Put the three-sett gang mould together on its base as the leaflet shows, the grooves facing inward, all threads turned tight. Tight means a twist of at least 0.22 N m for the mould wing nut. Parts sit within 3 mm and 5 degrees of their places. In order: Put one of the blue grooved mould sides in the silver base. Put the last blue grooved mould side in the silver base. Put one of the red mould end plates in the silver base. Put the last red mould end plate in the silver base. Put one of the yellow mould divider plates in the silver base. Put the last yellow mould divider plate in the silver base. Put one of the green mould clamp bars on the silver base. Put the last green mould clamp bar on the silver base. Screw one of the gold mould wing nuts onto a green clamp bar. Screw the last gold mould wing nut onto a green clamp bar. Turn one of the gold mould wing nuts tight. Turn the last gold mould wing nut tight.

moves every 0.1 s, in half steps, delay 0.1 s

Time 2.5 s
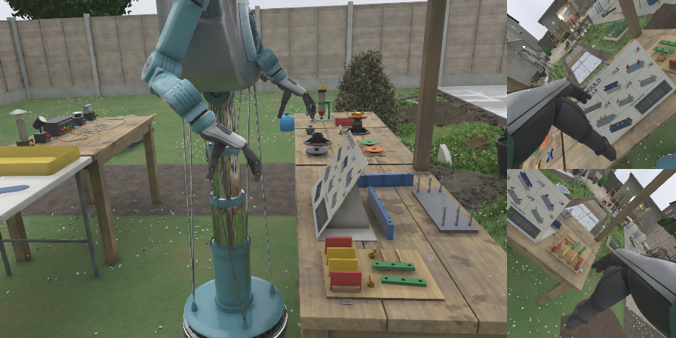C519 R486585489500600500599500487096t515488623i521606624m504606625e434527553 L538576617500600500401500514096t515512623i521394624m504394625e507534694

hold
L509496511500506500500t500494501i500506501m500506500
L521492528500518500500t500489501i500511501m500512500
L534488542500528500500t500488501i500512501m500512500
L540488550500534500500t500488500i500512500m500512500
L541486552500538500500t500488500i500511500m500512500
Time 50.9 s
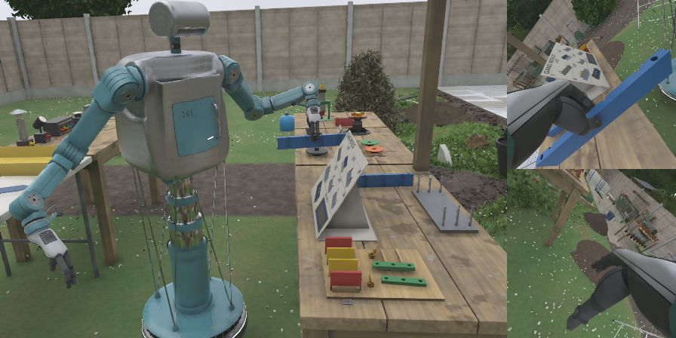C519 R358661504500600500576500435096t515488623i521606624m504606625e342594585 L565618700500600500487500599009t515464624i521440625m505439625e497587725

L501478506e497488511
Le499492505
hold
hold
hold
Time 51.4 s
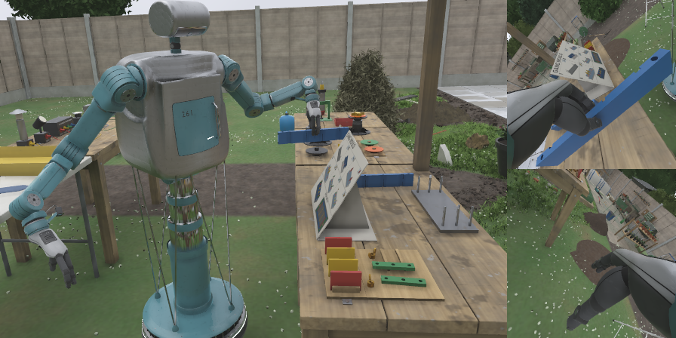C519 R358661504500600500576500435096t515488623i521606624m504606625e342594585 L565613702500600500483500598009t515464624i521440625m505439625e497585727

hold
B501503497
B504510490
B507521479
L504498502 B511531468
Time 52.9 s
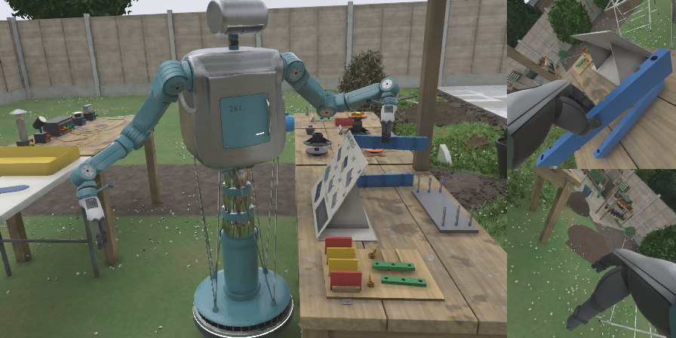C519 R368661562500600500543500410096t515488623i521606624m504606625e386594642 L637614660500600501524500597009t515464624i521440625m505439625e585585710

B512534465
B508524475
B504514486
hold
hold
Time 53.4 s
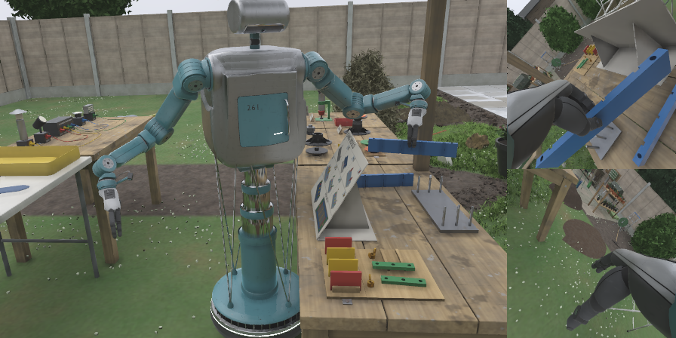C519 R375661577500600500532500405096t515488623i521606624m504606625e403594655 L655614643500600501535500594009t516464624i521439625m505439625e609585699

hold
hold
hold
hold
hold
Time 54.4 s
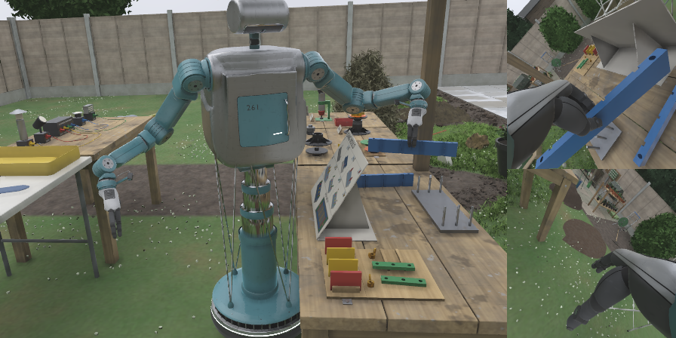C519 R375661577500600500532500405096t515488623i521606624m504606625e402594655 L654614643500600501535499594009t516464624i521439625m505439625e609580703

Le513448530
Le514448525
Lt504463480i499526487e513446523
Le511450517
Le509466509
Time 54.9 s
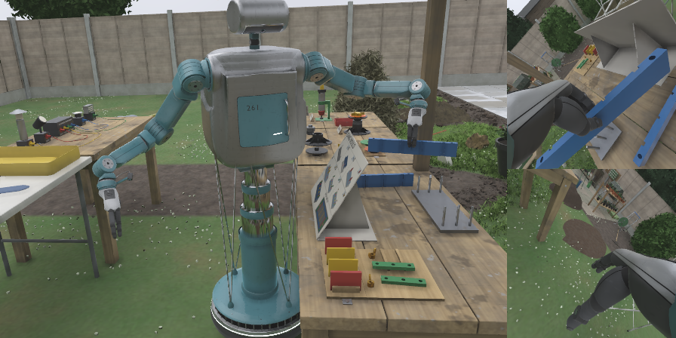C519 R375661577500600500532500405096t515488623i521606624m504606625e402594655 L654614643500600501535499594009t516464624i521440625m505439625e613567711

hold
hold
hold
L500496484500486500500e497512496
L500498466500472500500e494522494
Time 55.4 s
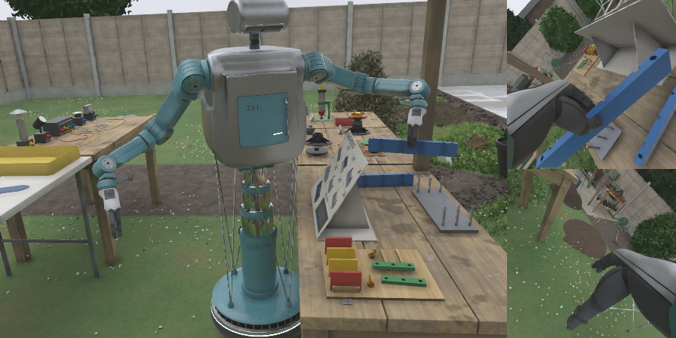C519 R375661577500600500532500405096t515488623i521606624m504606625e402594655 L654614643500600501534499594009t516464624i521440625m505439625e614563712

L500498457498464499500
L500496459498464499500
L500496462500464500500
L501498464500462500500
L500498466498462499500
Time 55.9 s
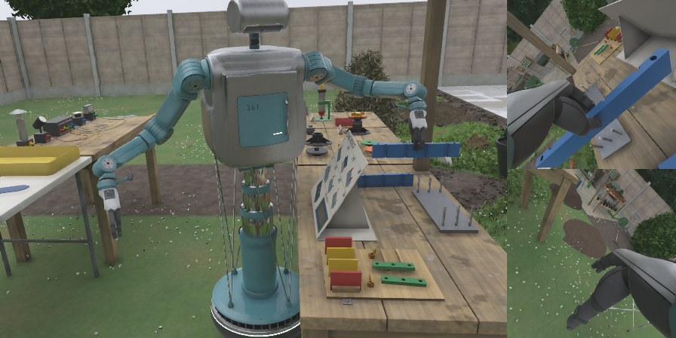C519 R375661577500600500532500405096t515488623i521606624m504606625e402594655 L655614632500600501503499600009t516464624i521440625m505439625e613566711

L501496469498462499500
L501496469498462499500
L501498469498462499500
L499496468498462499500
L499496468500464500500
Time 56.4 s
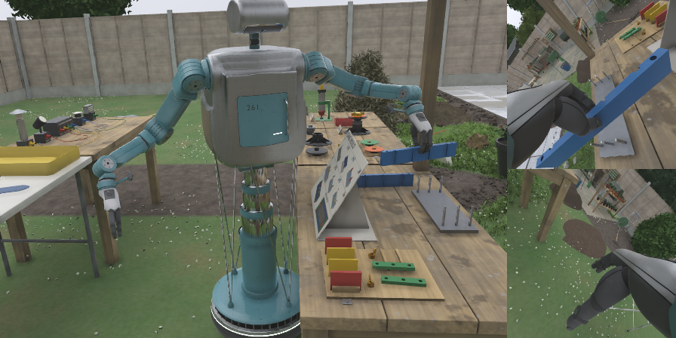C519 R375661577500600500532500405096t515488623i521606624m504606625e402594655 L655615624501600500468500595009t516464624i521440625m505439625e614566710

L499496468500464500500
L500496470498462499500e515498481
L500496470498462499500
L500498470500462500500
L501498469500462500500
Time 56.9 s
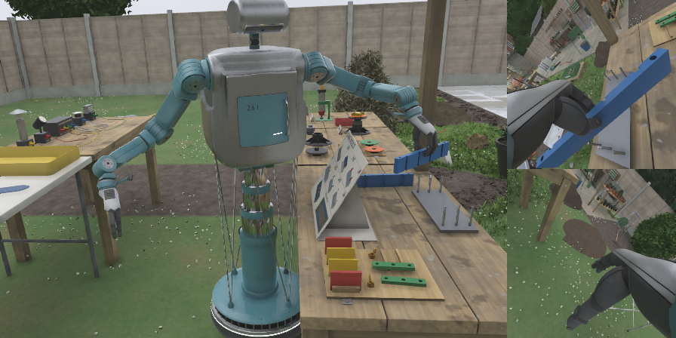C519 R375661577500600500532500405096t515488623i521606624m504606625e402594655 L655616616501600500439501579009t516464624i521440625m505439625e617566705

L501498469498462499500
L499498468498462499500
L499500468498462499500
L500500466500462500500
L502502467500462500500
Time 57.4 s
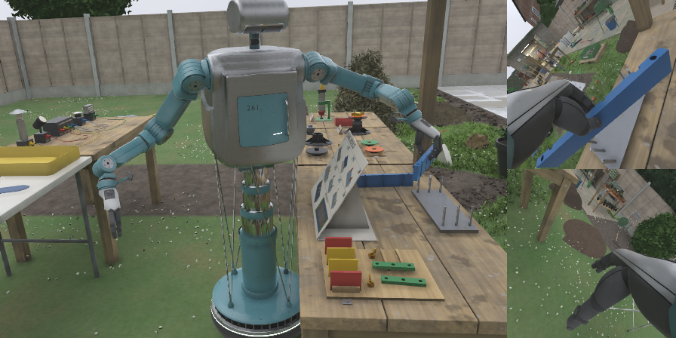C519 R375661577500600500532500405096t515488623i521606624m504606625e402594655 L656617607502600500416501554009t516464624i521440625m505439625e624564695

L504504468498462499500
L502508467498462499500
L501510464498464499500
L500516462498466499500
L498530465500474500500
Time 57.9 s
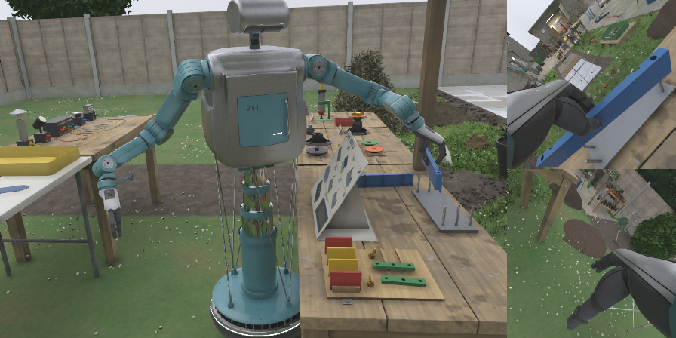C519 R375661577500600500532500405096t515488623i521606624m504606625e402594655 L657620599502600501402502522009t516464624i521440625m505439625e626571679

L497540471500484500500
L500540484498492499500
L501532494
L500518500
hold
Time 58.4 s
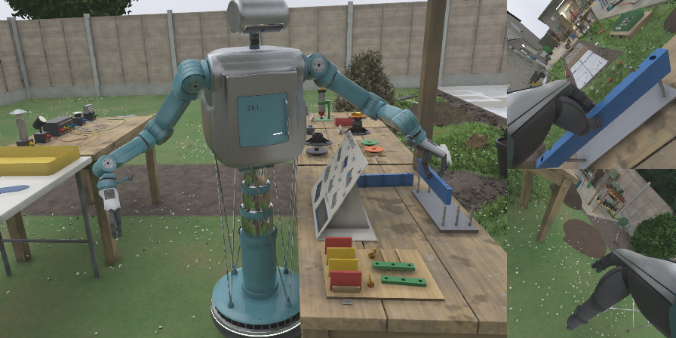C519 R375661577500600500532500405096t515488623i521606624m504606625e402594655 L657631594502600500401502511009t516464624i521440625m505439625e622581670

hold
hold
hold
hold
hold
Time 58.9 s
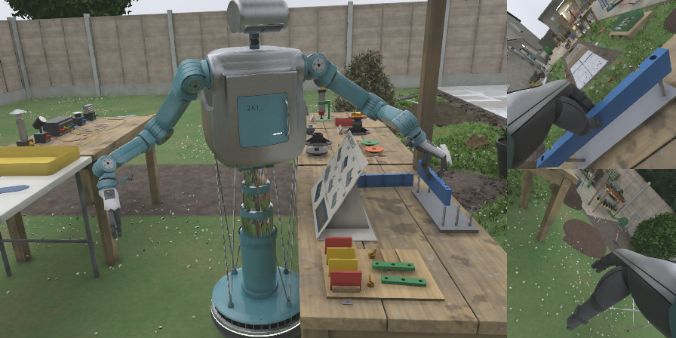C519 R375661577500600500532500405096t515488623i521606624m504606625e402594655 L657631594502600500401502511009t516464624i521440625m505439625e621581670

hold
L497494501
hold
L497494501
hold
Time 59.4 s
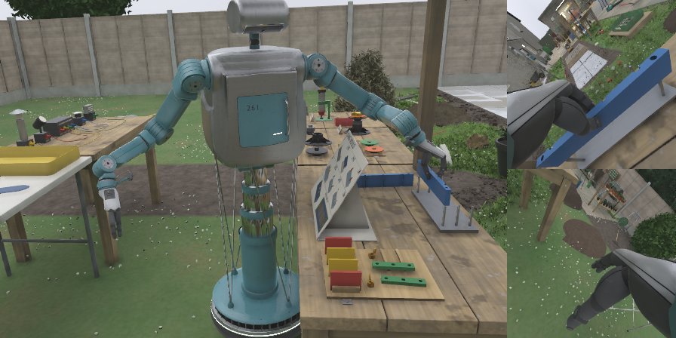C519 R375661577500600500532500405096t515488623i521606624m504606625e402594655 L656631594502600500401502511009t516464624i521440625m505439625e621581670

L499494502
hold
hold
L498500499503498499500
L496504498
L496504498
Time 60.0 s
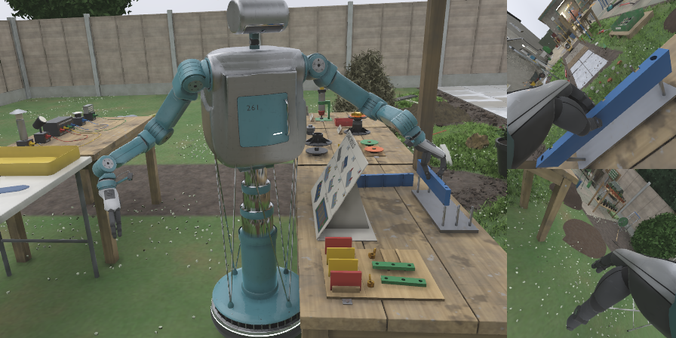C519 R375661577500600500532500405096t515488623i521606624m504606625e402594655 L656631594502600501401502511009t516464624i521440625m505439625e621581670

L498502499
L500504500
L500504500
L497506501
L497506501
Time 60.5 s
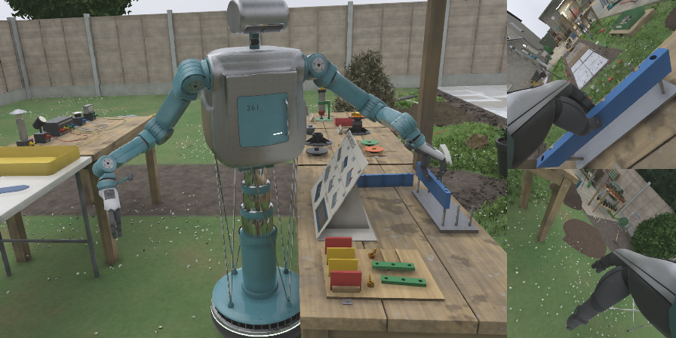C519 R375661577500600500532500405096t515488623i521606624m504606625e402594655 L656634594502600501401502510009t516464624i521440625m505439625e620583669

L499504502
L500500500
hold
hold
hold
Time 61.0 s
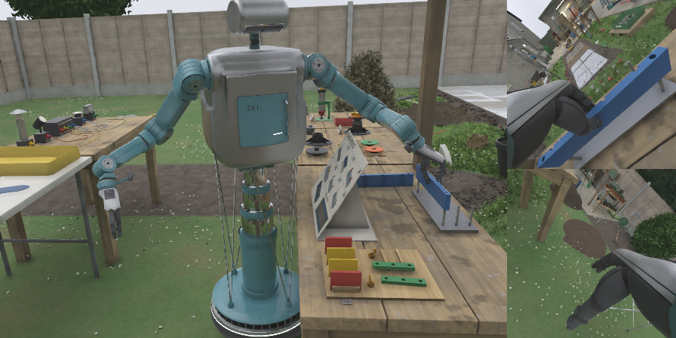C519 R375661577500600500532500405096t515488623i521606624m504606625e402594655 L656635594502600501401502510009t516464624i521440625m505439625e620583669

L498516499
L498538499
L499552502t504464481m500516492e488516493
L499554502e489514492
L497548501e489514492
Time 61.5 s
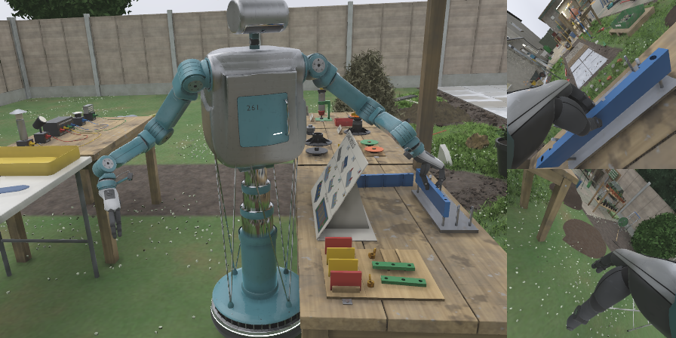C519 R375661577500600500532500405096t515488623i521606624m504606625e402594655 L656642594502600502401502510009t516464624i521440625m505439625e618586668

L497536501e490512493
L499518502
hold
hold
L498500499t503472487i499520491m500513494
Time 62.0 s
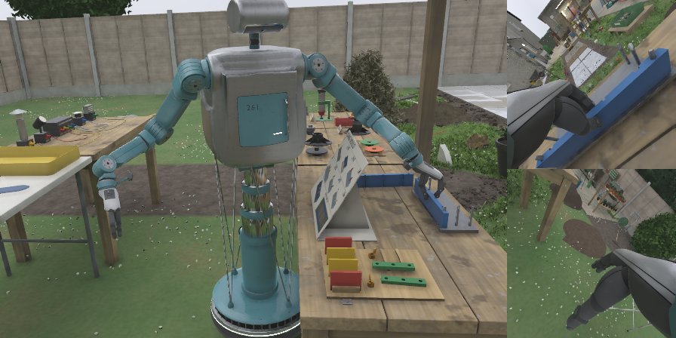C519 R375661577500600500532500405096t515488623i521606624m504606625e402594655 L656651594502600501401502510009t516464624i521440625m505439625e616588667

Lt501490497i500507498m500504499
Lt500501500i500499500m500499500
Lt500501500i499499500m500499500
Lt500501500i499498500m500498500
L499500502t500502500i500498500m500498500
Lt500507499i500495499m500495499
Lt500507500i500494500m499495499
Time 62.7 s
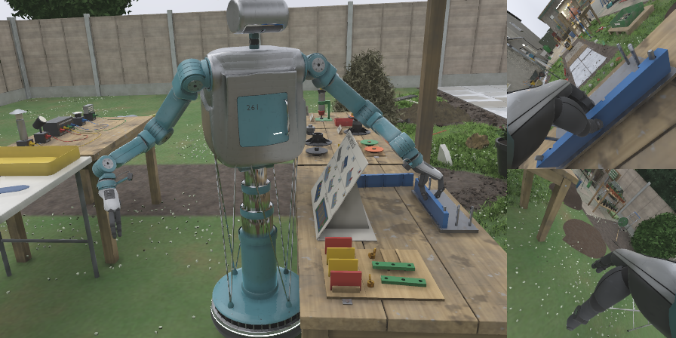C519 R375661577500600500532500405096t515488623i521606624m504606625e402594655 L656651594502600501401502510015t516467624i521436626m505436626e616588667

Li500496500m499497499
Lt499502500i500500501m499501500
Li500503500
hold
hold
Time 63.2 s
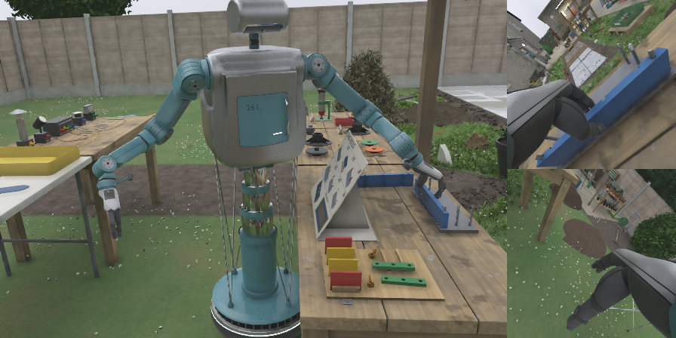C519 R375661577500600500532500405096t515488623i521606624m504606625e402594655 L656651594502600501401502510025t515473624i521433626m504433625e616588667

hold
hold
L501502498
hold
L500500500
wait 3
R513490484500496500500t500505501i500495501m500494500 L500478500
R527478467500492500500t500511501i500489501m500489500 L500452500
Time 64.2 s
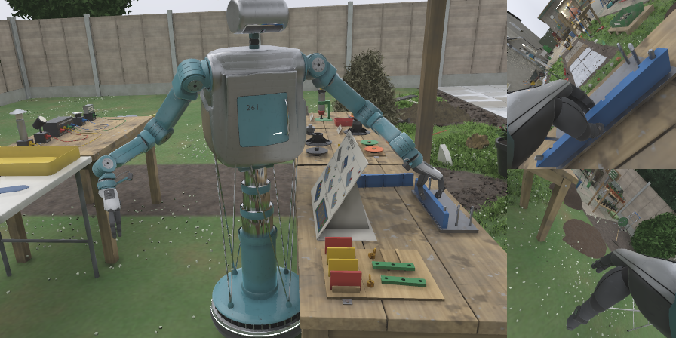C519 R375661577500600500532500405096t515488623i521606624m504606625e402594655 L656651594502600501401502510024t515473624i521434625m504434625e616588667

R540464447500488500500t500511501i500488501m500488500 L497432505500512500500
R550456436500484500500t500513500i500488500m500488500 L493422512500524500500
R557450428500480500500t500512500i500489500m500488500 L489424521500532500500
R561448424500478500500t500512500i500489500m500488500 L484432525501536503500e538424559
R563446421500476500500t500513500i500489500m500488500 L481440531501538503500
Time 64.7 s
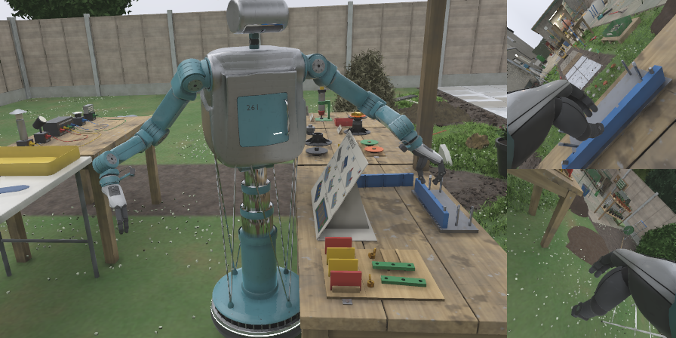C519 R385652564500600500543500410068t515505624i521588626m504589625e398593649 L655634596503600501403503524024t515473624i521434625m504434625e622579675

R560448423501476498500t500511500i500489500m500488500 L481446531499538502500
R546458441499480497500t500510500i500488500m500488500 L484460525500530500500e528394536
R532472458498486499500t500508500i500494500m500495500 L488474518502520501500e521408516
R527478467500488500500t500502500i500496500m500496500 L491482513501516503500e513428509
R526478469500490500500t500503500m500498500 L488484509499516502500e498476520
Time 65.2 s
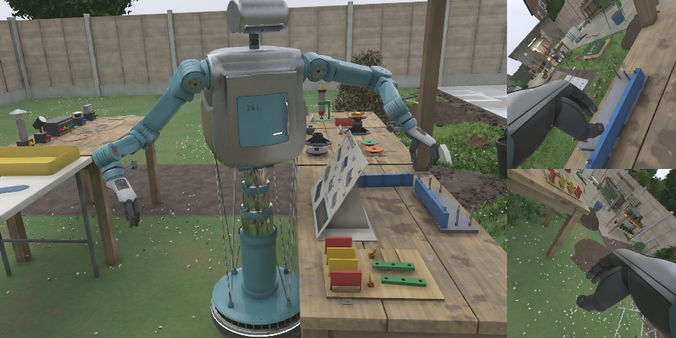C519 R399641547500600500559500419035t515521625i521571626m504571625e393592634 L650622603503600501414502551024t515473624i521434625m504434625e630554687

R529476463500488500500t501507498i500493498m500496499 L486482513499518502500e482526538
R541464445498482499500t500502500i500499500m500499500 L484470525501526503500
R556452430500476500500 L481462535502534501500
R561446421500474500500 L481456540500536500500
R561446421501474498500i500501500 L479454539500538500500
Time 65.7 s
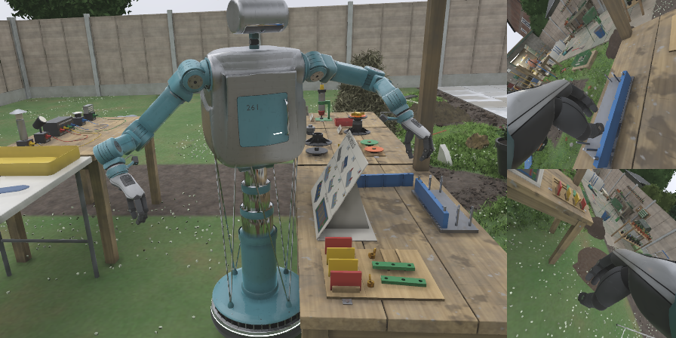C519 R409632534500600500571500429028t515525624i521568625m504569625e390590619 L646615608501600500427500568024t515473624i521434625m504434625e625558698

R561446421499476497500 L478454540500538500500
R559448425498480499500e527480403 L476452540500538500500
R552454433498482499500 L475450541502538501500e463520539
R547460442498486499500 L474452540502536501500e463534526
R535470455500490500500 L477460533502526501500
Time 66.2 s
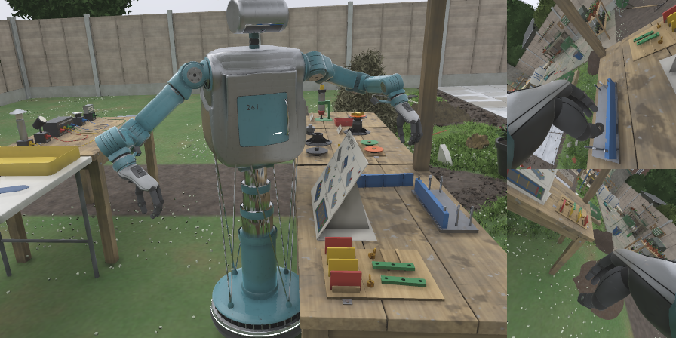C519 R425619514500600500584500445030t515524625i521569625m504569625e394583594 L640603619501600500454500589024t515473624i521434625m504434625e614563711

R525478470500494500500 L484470525502518501500
R513490484 L491486513
hold
L500500500
hold
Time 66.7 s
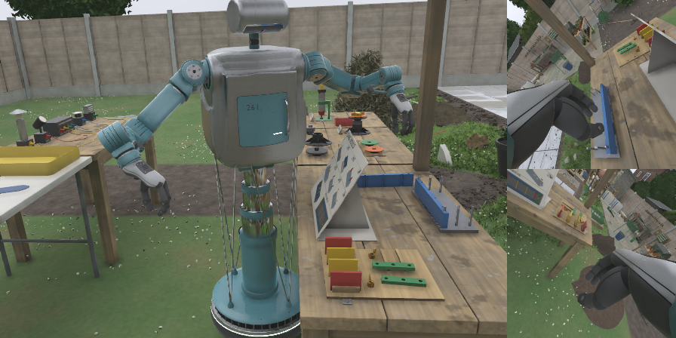C519 R430614507500600501586500449030t515524625i521569625m504569625e399581585 L636596625500600501468500595024t515473624i521434625m504434625e610566714

hold
R500498500e487488502
Re469468503
Re460452503
Re462448502
Re468448501
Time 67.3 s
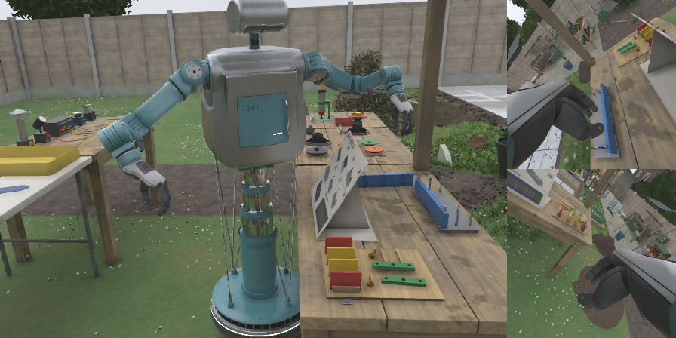C519 R430614507500600500586500449030t515524625i521569625m504569625e394575585 L636596625500600501467499595024t515473624i521434625m504434625e610566714

Re473452499
Re479454498
Re484456496
Re487458495
Re489462494
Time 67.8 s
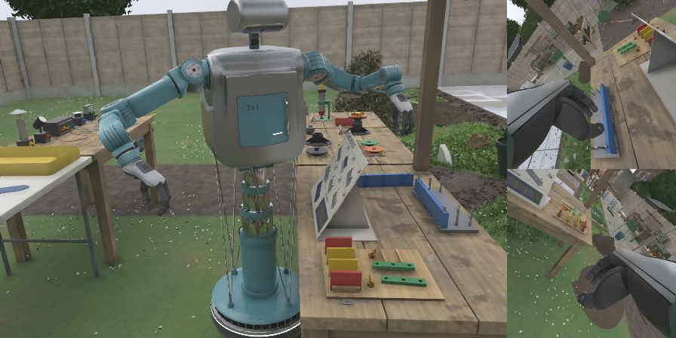C519 R430614507500600500586500449030t515524625i521569625m504569625e387563584 L636596625500600501467499595024t515473624i521434625m504434625e610566714

Re491466495
Re494468494
Re496470495
Re497474496
Re498476495
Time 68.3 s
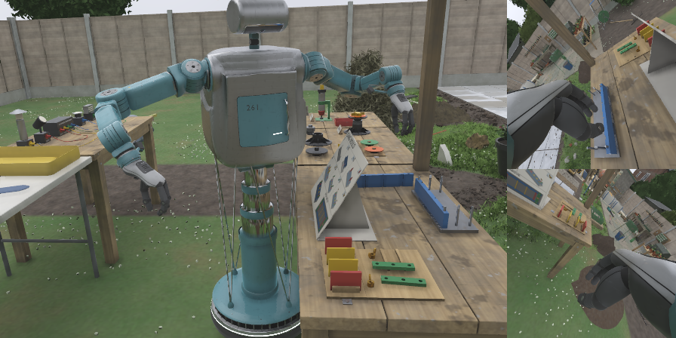C519 R430614507500600500586500449030t515524625i521569625m504569625e385554583 L636596625500600501467499595024t515473624i521434625m504434625e610566714

hold
hold
hold
hold
B500499503
B500498508
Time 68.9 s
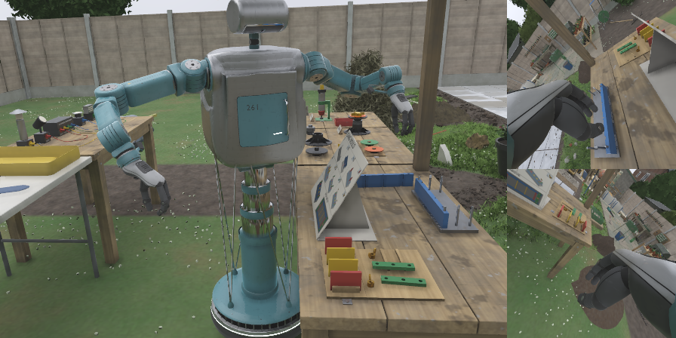C519 R430614507500600500586500449030t515524625i521569625m504569625e385551582 L636596625500600501467499595024t515473624i521434625m504434625e610566714

B501497514
B501495519
B501494523
B501493528
B501493533
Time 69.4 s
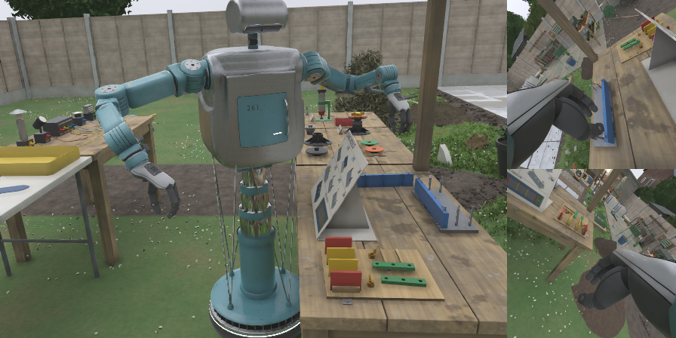C519 R439614502500600500590500455030t515524625i521569625m504569625e388551575 L636596633500600501461500592024t515473624i521434625m504434625e604566720

B502492539
B502490543
B502489547
B503488551
B503487556
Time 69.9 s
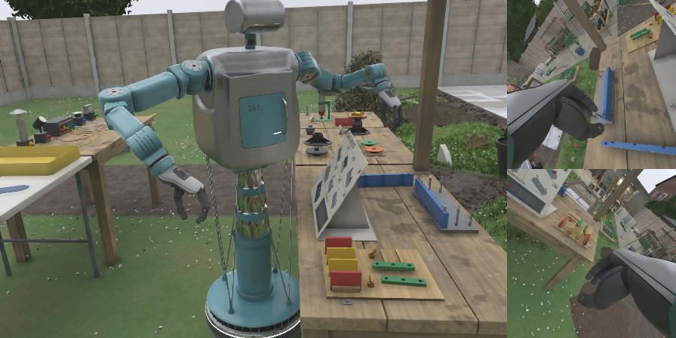C519 R460614491500600501596500471030t515524625i521569625m504569625e397551556 L633596653500600501447500585024t515473624i521434625m504434625e589566733

B503486560
B503485563
B504485566
B504484570
B504484573
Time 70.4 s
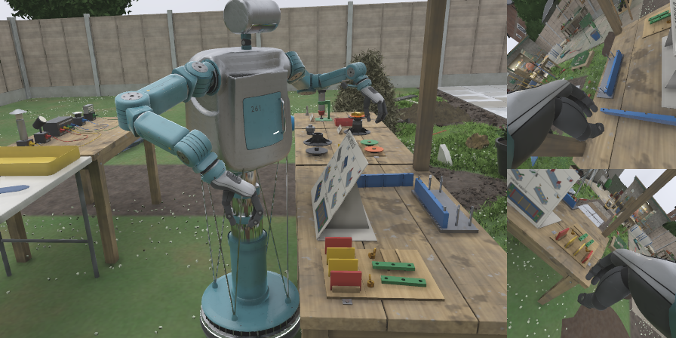C519 R494614482500600501600500494030t515524625i521569625m504569625e417551531 L624596680500600501428500569024t515473624i521434625m504434625e563566747

B504483575
B504482577
B504482580
B505481581
B505481582
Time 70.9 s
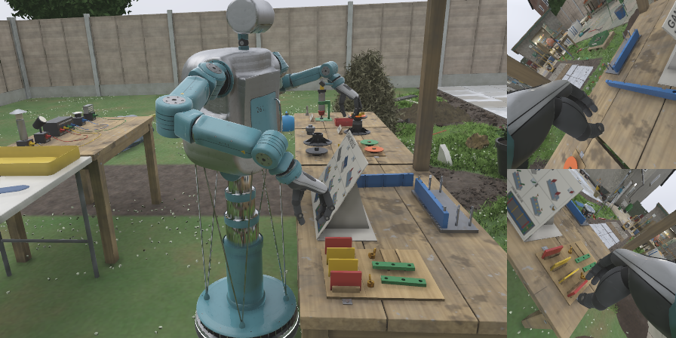C519 R538614483500600501597500524030t515524625i521569625m504569625e450551507 L604596711500600501411500545024t515473624i521434625m504434625e526566756

B505481584
B505481585
R500500500 B505481585
B505481585
B505480585
